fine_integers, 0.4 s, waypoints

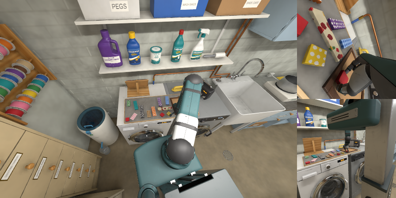R 463 -305 31, -5 -40 -91, 99 -14 0, 23, tips 15 20 124, 15 72 125, 7 44 66. Base. Camera 11 152 958, 58 -17 -79, -28 -96 0
46332,-30547,3107,21365,18576,-4519,2263,1494,2016,12440,1493,7169,12545,670,4390,6629,0,0,0

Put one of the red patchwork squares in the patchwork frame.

46338,-30514,3001,21369,18582,-4532,2720,1504,1735,12441,1496,7576,12540,670,4390,6929,1,0,-5
